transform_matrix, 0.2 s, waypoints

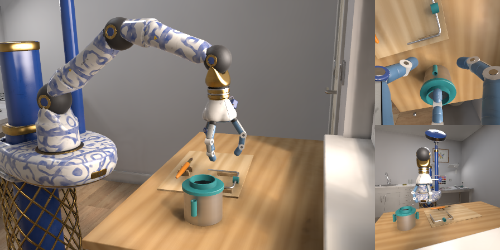R 625 173 148, 3 1 -100, 95 -32 2, 73, tips 0 -44 146, 38 23 146, -38 22 146. Base. Camera 1257 -633 496, -66 71 -26, 73 68 -2
matrix: 0.315 0.949 0.028 0.625 0.949 -0.316 0.014 0.173 0.022 0.022 -1.000 0.148; gripper: 0.073; thumb: 0.000 -0.044 0.146; index: 0.038 0.023 0.146; middle: -0.038 0.022 0.146
base: 0.000 0.000 0.000

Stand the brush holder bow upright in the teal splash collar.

matrix: 0.440 0.897 0.041 0.613 0.897 -0.441 0.024 0.222 0.040 0.026 -0.999 0.121; gripper: 0.074; thumb: 0.000 -0.045 0.146; index: 0.039 0.023 0.147; middle: -0.039 0.022 0.146
